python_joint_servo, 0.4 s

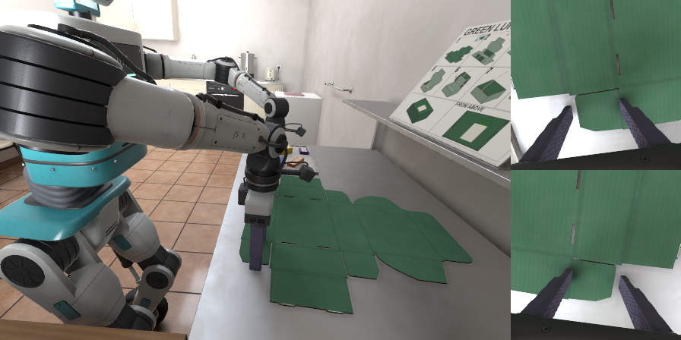R joints 90 36 -108 93 91 -69 62, 483 -162 15, 0 6 -100, -9 -99 -6, 80. L joints 89 33 -107 85 93 -70 46, 511 165 15, -1 -6 -100, -8 -99 6, 80. Torso joints 329. Camera 479 -612 398, -2 92 -39, 100 5 5
right.servo_j([1.571, 0.621, -1.889, 1.627, 1.582, -1.205, 1.088])
right.gripper.move(0.080)
left.servo_j([1.553, 0.571, -1.866, 1.476, 1.630, -1.228, 0.808])
left.gripper.move(0.080)
torso.move(0.329)

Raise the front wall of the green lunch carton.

right.servo_j([1.567, 0.619, -1.881, 1.642, 1.578, -1.196, 1.097])
left.servo_j([1.553, 0.574, -1.860, 1.513, 1.620, -1.220, 0.848])
